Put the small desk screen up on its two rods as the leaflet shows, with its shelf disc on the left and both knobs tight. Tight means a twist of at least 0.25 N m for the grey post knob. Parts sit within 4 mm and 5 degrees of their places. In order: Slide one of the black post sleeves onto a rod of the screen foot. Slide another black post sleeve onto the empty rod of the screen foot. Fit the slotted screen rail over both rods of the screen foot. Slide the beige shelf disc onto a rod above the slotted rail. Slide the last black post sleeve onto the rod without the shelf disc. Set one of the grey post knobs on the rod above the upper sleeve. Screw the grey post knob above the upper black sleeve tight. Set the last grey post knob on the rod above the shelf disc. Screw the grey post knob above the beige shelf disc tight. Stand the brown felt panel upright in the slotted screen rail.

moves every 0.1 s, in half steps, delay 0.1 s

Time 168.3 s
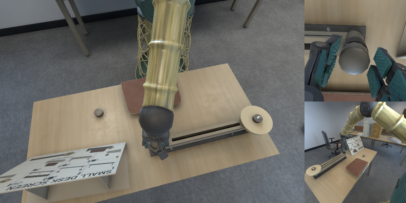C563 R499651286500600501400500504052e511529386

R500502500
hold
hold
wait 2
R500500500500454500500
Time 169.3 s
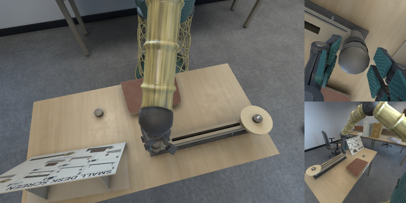C563 R499652286500600501412500452052e503526385

R502500501500392500500
R500500500500392500500
R500498500500394500500
R500500500500394500500e429496488
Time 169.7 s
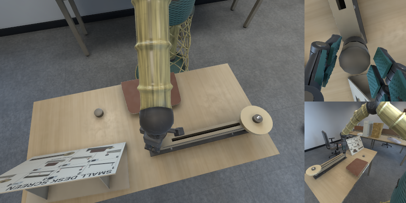C563 R499652286500600501476501403052e490523383

R500500500500392500500
R499500502500392500500
R500500500500394500500
R500500500500394500500
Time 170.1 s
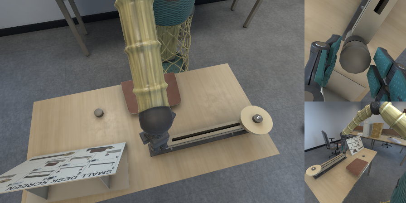C563 R499652286501600500555500416052e476523381

R500500500500392500500e432514488
R500500500500392500500
R500500500500394500500
R502500501500394500500
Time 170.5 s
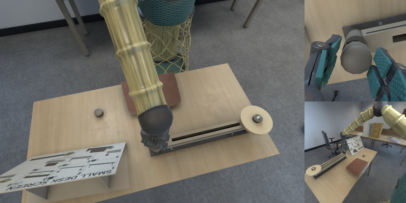C563 R499652286501600501599499483052e462525378

R502500501500394500500e441526489
R499502502500392500500
R499500502500392500500
R502500501500392500500
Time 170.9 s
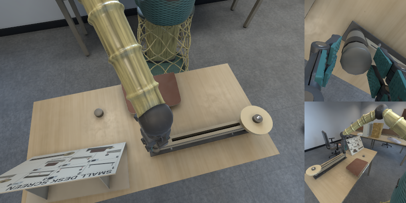C563 R499651286501600501580499560052e450531376

R503500500500392500500e454532491
R500500500500394500500
R499502502500394500500
R500500500500392500500e459534495
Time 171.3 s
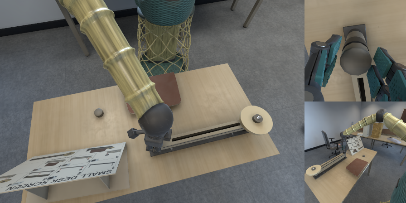C563 R499651286500600502510498599052e440537374

R502500501500392500500
R500500500498392499500
R502502501500400500483
R502500501500436500500e482520497
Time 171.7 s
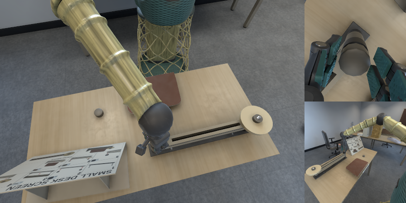C563 R499651286500600501434499575052e432544373

R500500500500484500500
R499500502500540500500
R500500500500586500500e521476505
R500500500500608500493
